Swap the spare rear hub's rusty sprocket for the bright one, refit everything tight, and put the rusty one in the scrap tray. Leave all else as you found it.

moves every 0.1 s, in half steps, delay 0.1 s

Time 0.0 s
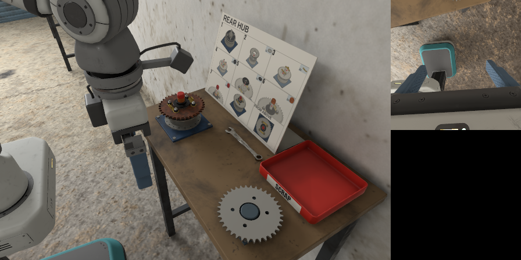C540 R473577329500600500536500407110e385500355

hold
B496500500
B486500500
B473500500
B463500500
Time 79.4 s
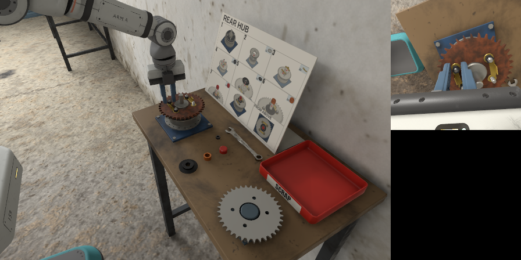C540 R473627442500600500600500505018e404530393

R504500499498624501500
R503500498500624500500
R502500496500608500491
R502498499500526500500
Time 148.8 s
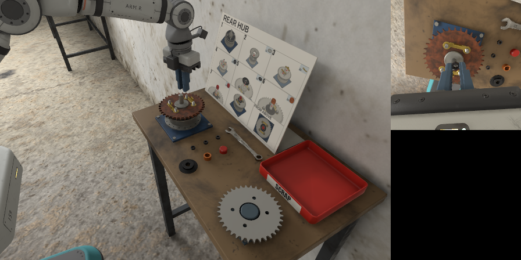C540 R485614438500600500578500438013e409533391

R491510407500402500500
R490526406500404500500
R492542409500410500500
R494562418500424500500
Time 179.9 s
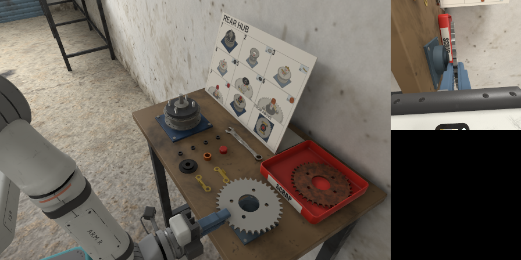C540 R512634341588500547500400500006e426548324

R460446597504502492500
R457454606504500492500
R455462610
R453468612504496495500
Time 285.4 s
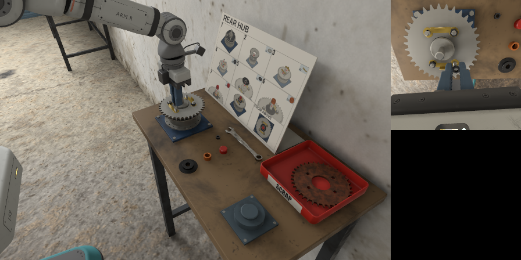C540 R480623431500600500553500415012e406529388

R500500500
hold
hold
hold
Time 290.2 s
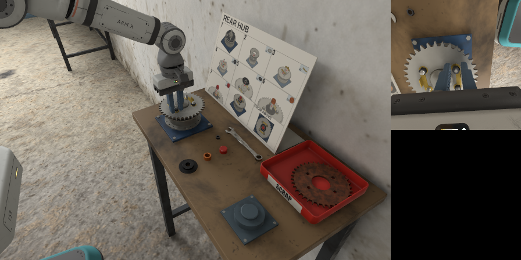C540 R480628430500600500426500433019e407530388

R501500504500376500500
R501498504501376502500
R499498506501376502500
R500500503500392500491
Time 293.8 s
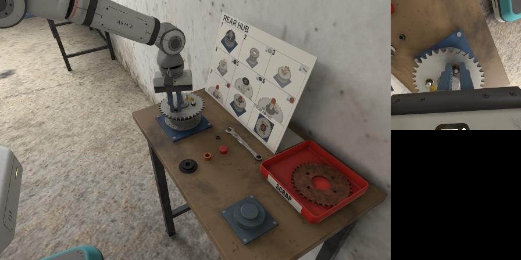C540 R479628429500600500401500511012e406529387

hold
hold
R501498502500450500510
R503498500500400500506
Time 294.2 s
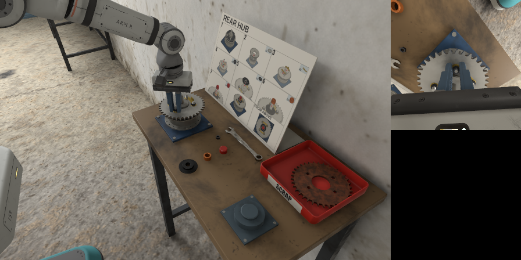C540 R479628429500600500401500517012e406529387

R504498502501376502500
R504500502501374502500
R504500502501376502500
R502500503500376500500
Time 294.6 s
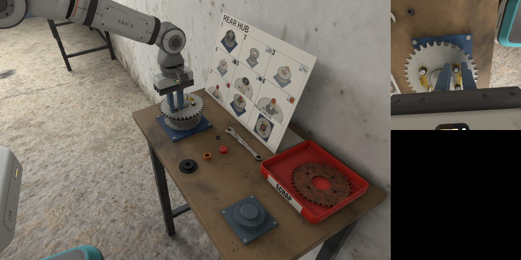C540 R480628430500600500426500433018e407530388

R501500504500376500500
R501500504500376500500
R501498504500376500500
R500498503501392502491
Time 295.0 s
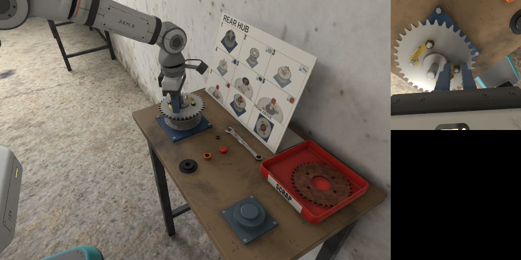C540 R480628431500600500505500400018e407530388

R500500500500474500500
R500500497500566500500
R499500496500614500500
R496500495500624500500
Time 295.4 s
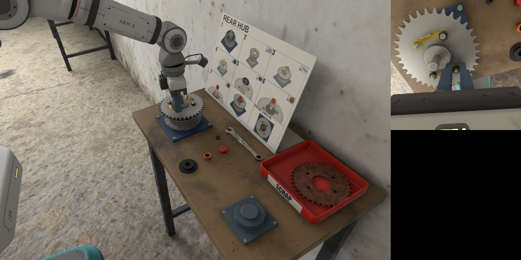C540 R480628431500600500516500401013e407530388

R496500495500624500500
R495500496500624500500
R496500498500624500500
R494500499498624501500
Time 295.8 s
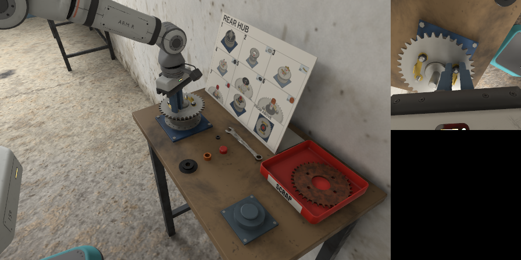C540 R480628430500600500433500425012e407529388

R494500499498624501500
R496500501500608500510
R498500501500526500506
R501500502500436500500
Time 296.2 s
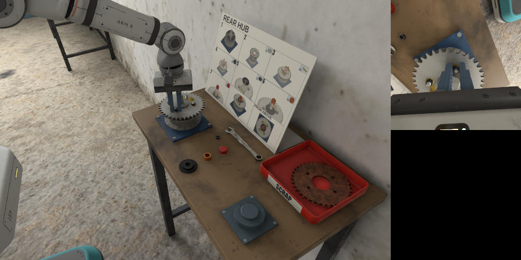C540 R479628429500600500400500505019e407529387

R504500502500386500500
R504498502500376500500
R504498502500376500500
R504500502501376502500
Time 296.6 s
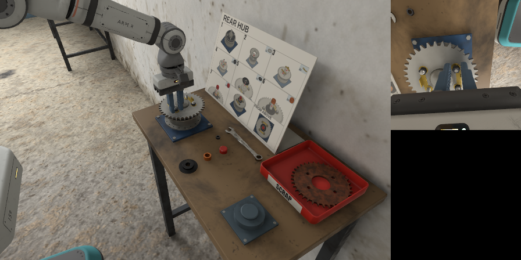C540 R479628430500600500419500442018e407529388

R502500503501376502500
R501500504500376500500
R499498506502374499500
R498498504500392500491
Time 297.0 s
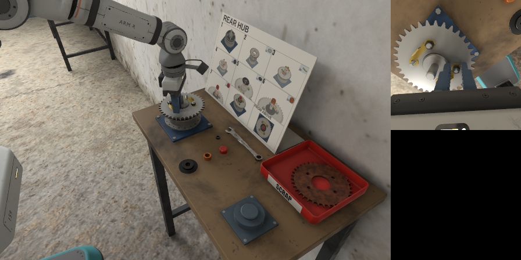C540 R480628430500600500494500400018e407530388

R500500500500474500500
R500500497500566500500
R501500494500614500500
R499500496500624500500
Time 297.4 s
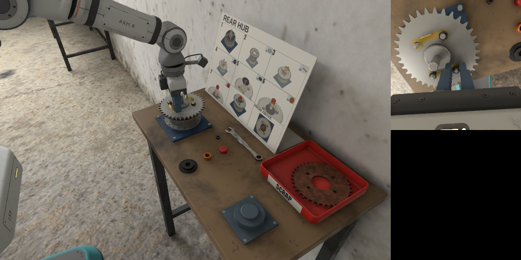C540 R480628431500600500516500401013e407530388

R498500497500624500500
R496500495500624500497
R496500498500624500497
R496498498498624501497
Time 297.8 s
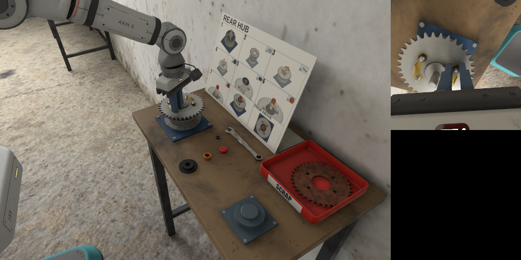C540 R480628430500600500433500425012e407529388

R494498499498624501505
R496498501500608500510
R498498501500526500506
R501498502500436500500
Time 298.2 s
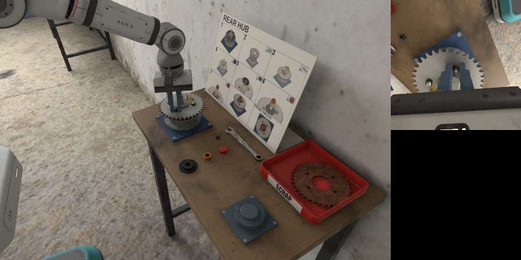C540 R479628429500600500400500501012e407529387

R503500500500386500500
R504500502502376499500
R504500502500376500500
R502500503500376500500
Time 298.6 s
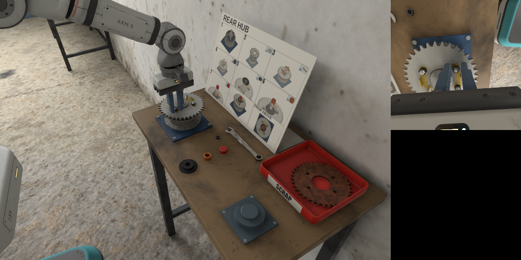C540 R479628430500600500419500442018e407529388

R502500503501376502500
R501498504501376502500
R501500504500376500500
R498500504500392500491
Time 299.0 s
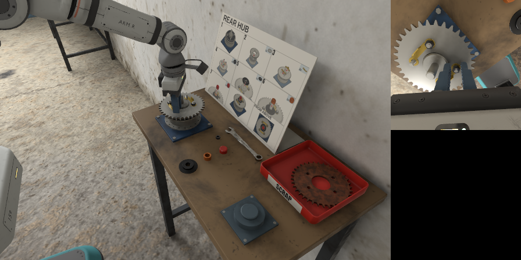C540 R480628430500600500505500400018e407530388

R500500500500474500500
R500498497500564500500
R499498496500614500500
R499498496500624500500
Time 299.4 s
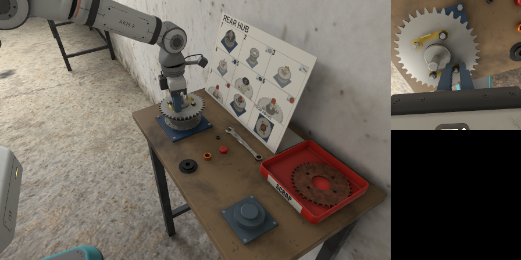C540 R480628430500600500506500400013e407530388

R498498497500624500500
R498498497499624498500
R496498498500624500500
R496498498500624500500
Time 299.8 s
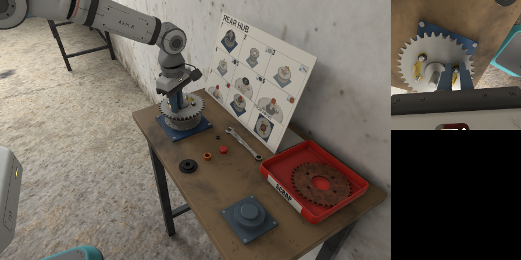C540 R480628430500600500426500433012e407529388

R494498499500626500500
R494498499500608500510
R498498501500526500506
R503498500500434500500
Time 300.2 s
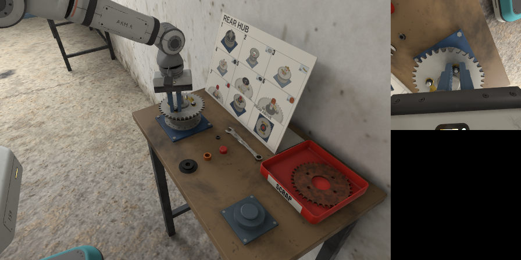C540 R479628429500600500400500501012e406529387

R503500500500386500500
R503502500500376500500
R504500502500376500500
R504500505500376500500
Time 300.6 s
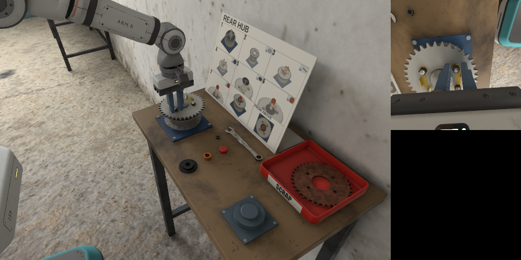C540 R479628429500600500419500442018e407529388

R504500505500376500500
R501498504500376500500
R498498504500376500500
R498498504500392500491
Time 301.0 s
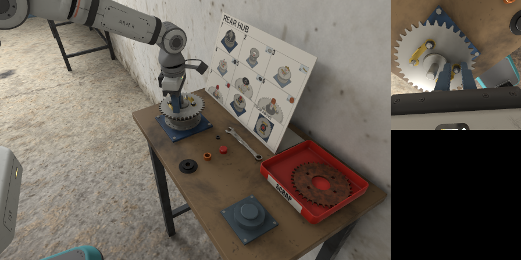C540 R480628430500600500494500400018e407530388

R500500500500474500500
R500500497500566500500
R499500496500614500500
R499500496500624500500
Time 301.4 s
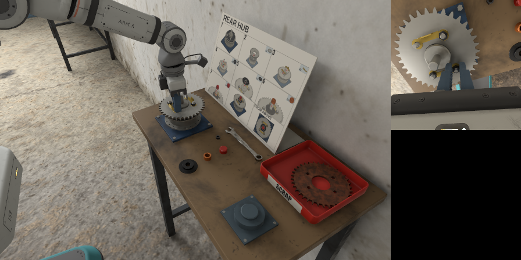C540 R480628431500600500516500401013e407530388

R498500497500624500497
R498500497500624500497
R496500498500624500497
R496500498500624500500
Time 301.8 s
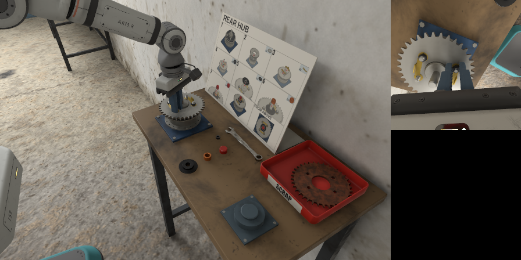C540 R480628430500600500434500425012e407529388

R494500499500624500500
R494500499500616500497
R496500501500576500497
R498500501500530500497
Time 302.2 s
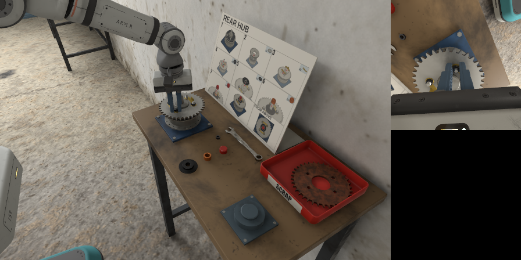C540 R479628429500600500401500511012e406529387

R500500500500506500497
R500500500500500500497
R500500500500490500510
R501500502500450500506
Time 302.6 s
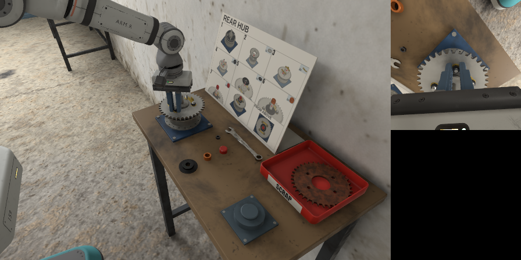C540 R479628429500600500401500516012e406529387

R503500500500406500500
R503500500501380502500
R506498501501376502500
R504498502500376500500
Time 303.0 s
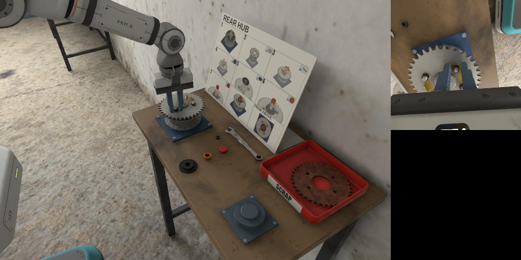C540 R479628429500600500408500461018e407529387

R502500503500376500500
R501500504500376500500
R501500504500376500500
R501498504500376500500
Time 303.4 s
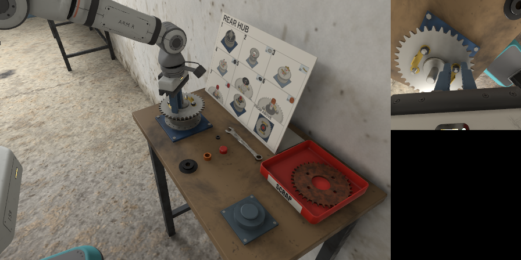C540 R480628430500600500483500401018e407530388

R498498504500392500491
R500500500500474500500
R500500497500564500500
R501500494500614500500
